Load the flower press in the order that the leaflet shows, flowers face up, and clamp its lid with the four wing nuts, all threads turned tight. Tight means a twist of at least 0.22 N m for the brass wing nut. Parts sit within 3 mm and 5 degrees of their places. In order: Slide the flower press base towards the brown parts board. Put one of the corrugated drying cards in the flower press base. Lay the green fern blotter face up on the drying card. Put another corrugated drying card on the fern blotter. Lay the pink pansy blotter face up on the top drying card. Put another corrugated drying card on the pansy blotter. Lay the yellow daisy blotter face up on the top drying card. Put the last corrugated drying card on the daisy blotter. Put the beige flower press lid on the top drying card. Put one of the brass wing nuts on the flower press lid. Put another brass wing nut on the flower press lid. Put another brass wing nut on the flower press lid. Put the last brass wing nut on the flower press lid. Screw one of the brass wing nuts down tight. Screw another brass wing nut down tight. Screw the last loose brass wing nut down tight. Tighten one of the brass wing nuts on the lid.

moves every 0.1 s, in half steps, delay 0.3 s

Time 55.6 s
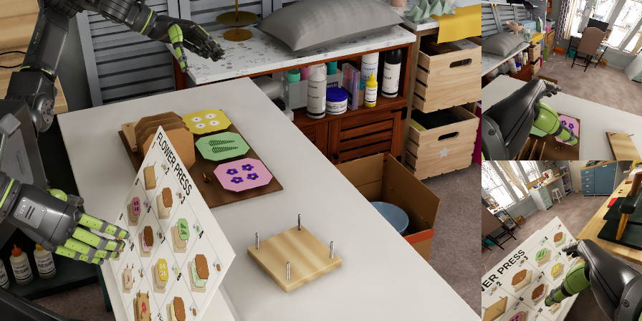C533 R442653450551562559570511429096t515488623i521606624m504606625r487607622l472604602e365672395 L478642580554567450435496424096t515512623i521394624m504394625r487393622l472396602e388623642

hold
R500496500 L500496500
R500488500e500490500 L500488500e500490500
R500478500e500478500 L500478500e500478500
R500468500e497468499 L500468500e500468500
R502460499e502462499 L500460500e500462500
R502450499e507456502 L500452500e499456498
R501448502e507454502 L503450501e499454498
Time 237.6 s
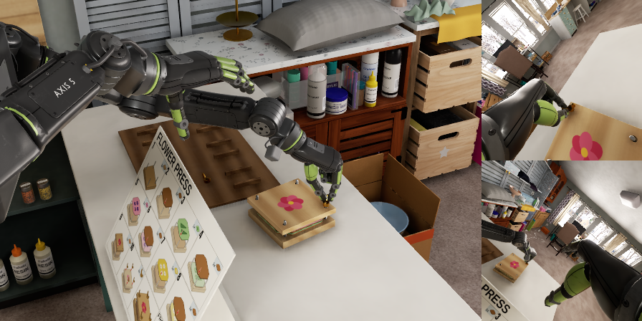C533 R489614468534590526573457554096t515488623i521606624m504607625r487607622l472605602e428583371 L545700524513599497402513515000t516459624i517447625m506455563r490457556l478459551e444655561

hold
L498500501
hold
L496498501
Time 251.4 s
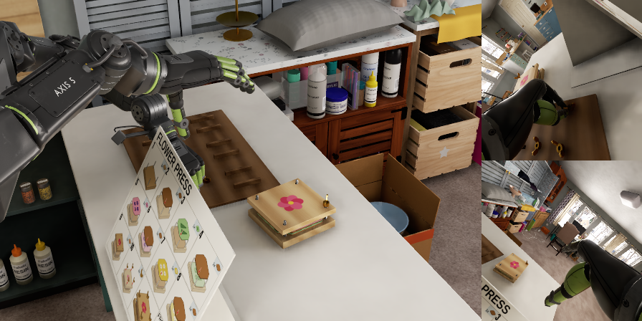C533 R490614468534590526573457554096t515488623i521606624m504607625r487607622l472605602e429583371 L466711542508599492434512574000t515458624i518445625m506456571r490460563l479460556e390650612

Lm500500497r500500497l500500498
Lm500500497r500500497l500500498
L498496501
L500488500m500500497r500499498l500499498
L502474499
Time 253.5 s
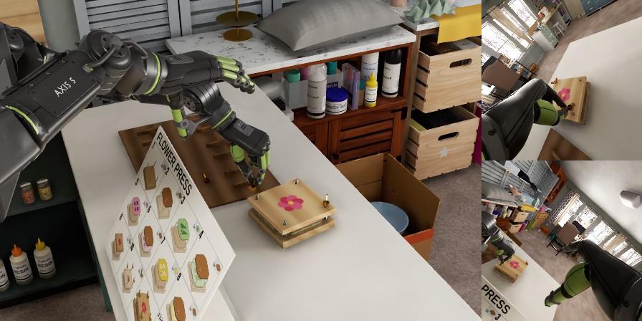C533 R490614468534590526573457554096t515488623i521606624m504607625r487607622l472605602e429583371 L512691525511599496406512531000t515458624i516445625m507455563r490457556l478458551e427661585

L523510456499488498500
L511508475499494498500
L504504492
hold
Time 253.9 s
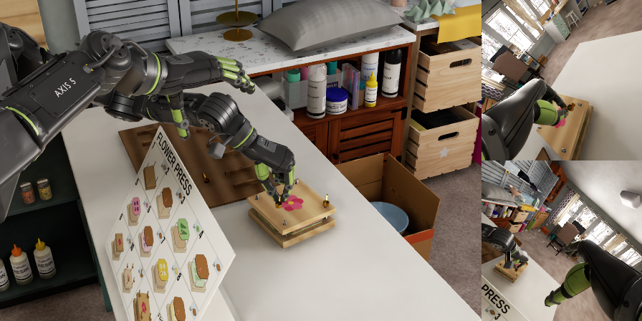C533 R490614468534590526573457553096t515488623i521606624m504607625r487607622l472605602e429583371 L520692512512599497402512518000t515458624i516445625m507455563r490457556l478458551e435663570

hold
L498498501
L498498501500498500500
hold
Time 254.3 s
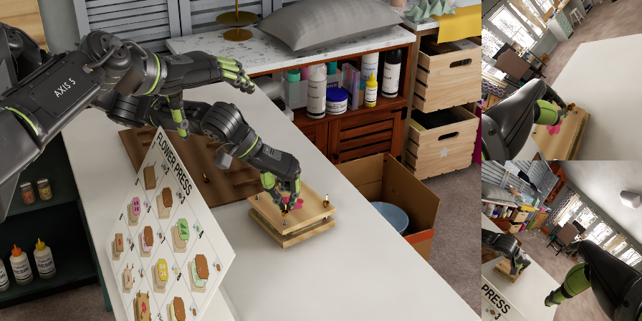C533 R489614468534590526573457554096t515488623i521606624m504607625r487607622l472605602e429583371 L521693510513599497402513517000t515458624i516445625m507455563r490457556l478458551e436663568

hold
hold
hold
hold
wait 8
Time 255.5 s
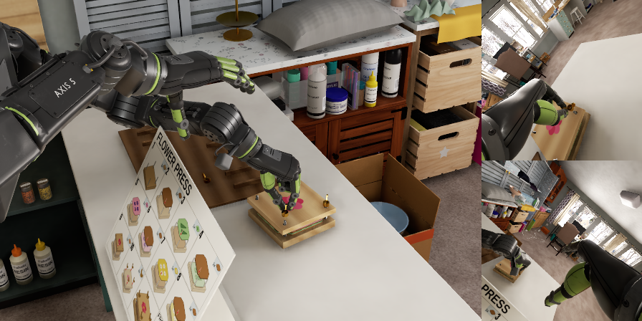C533 R490614468534590526573457554096t515488623i521606624m504607625r487607622l472605602e429583371 L521693510513599498402513516000t515458624i516445625m507455563r490457556l478458551e436663568

hold
hold
hold
hold
hold
hold
hold
Lt503487495
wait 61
Lt502488496
hold
hold
hold
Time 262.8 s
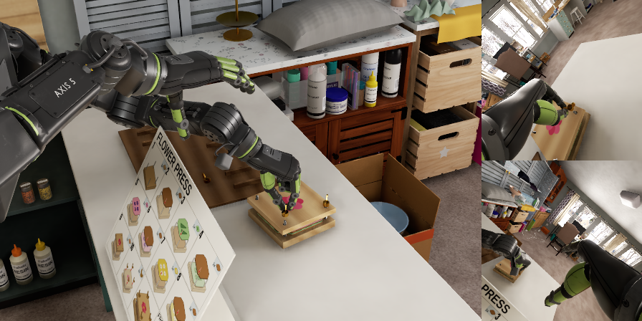C533 R490614468534590526573457554096t515488623i521606624m504607625r487607622l472605602e429583371 L521693510513599498402513516000t515458624i516445625m507455563r490457556l478458551e436663568

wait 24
L499500503
L499506503501500502500
L499512504501500504500
L499514504501500504500
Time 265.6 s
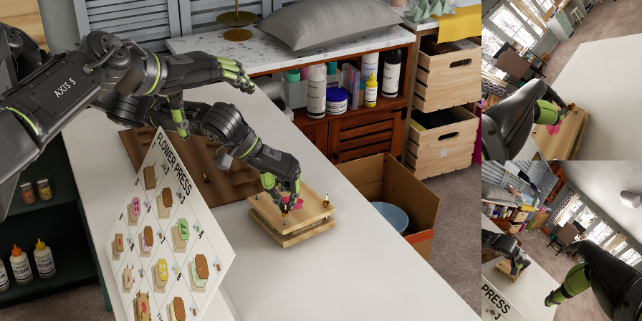C533 R490614468534590526573457554096t515488623i521606624m504607625r487607622l472605602e429583371 L521694510512599498402513516000t515459624i516446625m507455563r490457556l478458551e436663568

L499510503501500504500
L497508503
L497502503501500502500
hold
